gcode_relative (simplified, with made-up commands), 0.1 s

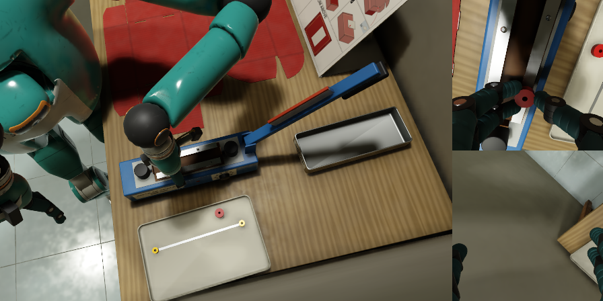R 391 -91 285, 20 -43 -88, -27 84 -48, 126, tips 0 -75 146, 12 74 147, -12 74 147. L 375 183 101, 1 0 -100, 99 -15 1, 11, tips 0 14 145, 12 -14 146, -12 -14 146. Base. Camera 643 172 829, -30 17 -94, 58 81 -5

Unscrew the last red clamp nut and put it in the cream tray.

T2 G91 G1 X0.0 Y0.5 Z0.0 A-0.2 B0.1 C2.4 S0.0
